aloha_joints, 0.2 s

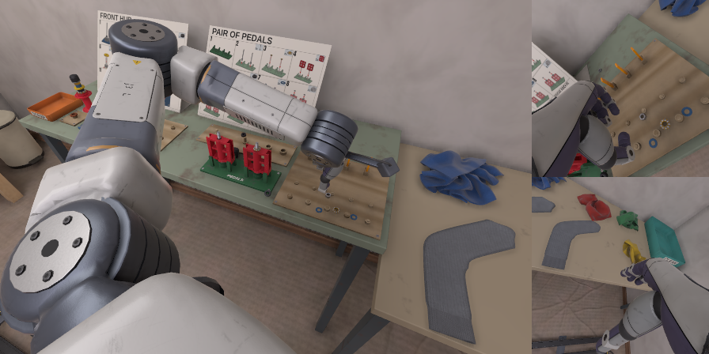R joints 62 101 -41 120 -89 72 -156, 425 -440 254, 0 0 -100, 100 0 0, 96, tips 15 -12 123, 21 106 124, 4 106 125, -13 107 122, -28 104 102. L joints 105 59 -115 127 51 -80 93, 496 273 85, -3 8 -100, -94 -35 0, 16, tips 17 -25 107, 17 -69 108, 7 -43 74, -10 -40 66, -22 -39 59. Torso joints 676. Base. Head 47 46. Camera 105 60 533, 47 51 -72, 74 -68 0
[1.832, 1.038, -2.015, 2.213, 0.887, -1.400, 1.621, 0.17, 0.017, -0.025, 0.107, 0.017, -0.069, 0.108, 0.007, -0.043, 0.074, -0.010, -0.040, 0.066, -0.022, -0.039, 0.059, 1.082, 1.758, -0.716, 2.098, -1.559, 1.251, -2.720, 1.00, 0.015, -0.012, 0.123, 0.021, 0.106, 0.124, 0.004, 0.106, 0.125, -0.013, 0.107, 0.122, -0.028, 0.104, 0.102, 0.676, 0.000, 0.000, 0.000, 0.828, 0.800]

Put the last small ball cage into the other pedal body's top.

[1.734, 0.969, -2.020, 2.185, 0.803, -1.366, 1.776, 0.17, 0.017, -0.024, 0.106, 0.017, -0.069, 0.108, 0.007, -0.043, 0.073, -0.010, -0.040, 0.065, -0.021, -0.039, 0.059, 1.081, 1.761, -0.720, 2.100, -1.559, 1.246, -2.719, 1.00, 0.015, -0.012, 0.123, 0.021, 0.106, 0.124, 0.004, 0.106, 0.125, -0.013, 0.107, 0.122, -0.028, 0.104, 0.102, 0.678, 0.000, 0.000, 0.000, 0.827, 0.800]
